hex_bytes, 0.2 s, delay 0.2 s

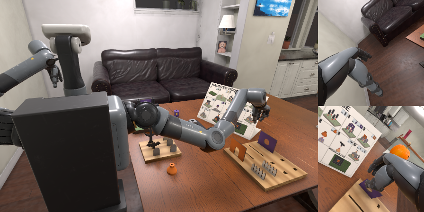R 569 487 882, 8 99 6, 81 -10 58, 26, tips 17 26 123, 25 68 125, 6 68 125, -13 41 66. L -584 301 970, 0 100 0, 31 0 -95, 96, tips 17 13 122, 29 -106 123, 6 -107 125, -18 -107 121. Base. Camera 673, 0 42 91, 100 -1 0

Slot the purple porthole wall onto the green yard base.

70186C8BE7FF7E9905BAC800800800800800800800800800800800800800800800800800800000800800800800800800800800800800800800800800800
